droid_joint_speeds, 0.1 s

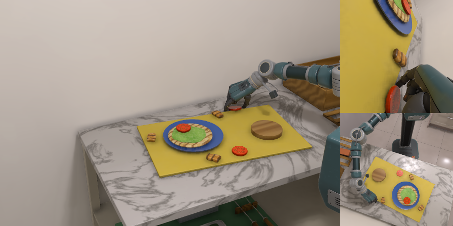R joints 82 49 -94 49 125 -45 -86, 718 -371 14, 36 -19 -91, 48 88 1, 46, tips 14 5 124, 15 88 126, 6 44 74, -10 40 66, -21 39 59. Torso joints 657. Base. Camera -252 973 920, 62 -61 -49, -71 -70 -1

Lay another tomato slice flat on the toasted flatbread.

[0.10, 0.21, -0.07, 0.41, -0.14, 0.09, 0.25, 0.56, 0.003, 0.030, 0.008, -0.002, -0.019, -0.001, 0.000, 0.000, 0.000, 0.000, 0.000, 0.000, 0.000, 0.000, 0.000, 0.000, 0.000, 0.000, 0.00]
